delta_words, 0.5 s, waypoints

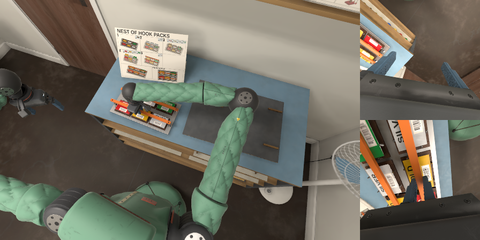R -215 928 432, 0 100 0, -38 0 -92, 15. L -571 709 332, 0 100 0, -98 0 -17, 110. Base. Camera 1000, 2 93 37, 100 -2 0

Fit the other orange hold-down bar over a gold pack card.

R right 2 close 4 L right 1 cw 1 B500500500
